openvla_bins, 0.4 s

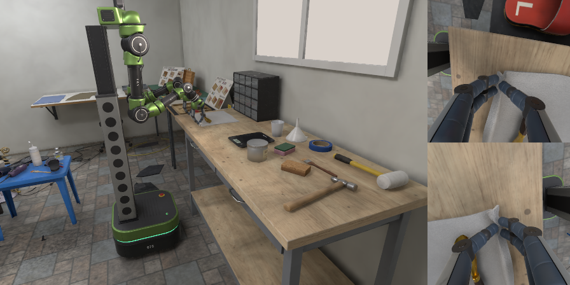R -101 -144 1788, 4 93 36, -97 12 -20, 1, tips 0 -9 147, 12 8 149, -12 9 148. L -186 -232 2022, 4 93 36, 92 -18 36, 0, tips 0 9 147, 12 -8 148, -12 -8 148. Base. Camera 547, -3 -93 -36

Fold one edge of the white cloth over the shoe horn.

128 127 127 128 128 128 0 128 146 120 128 118 122 128 118 122 128 127 127 128 128 128 0 128 111 118 128 142 120 128 140 121 128 128 128
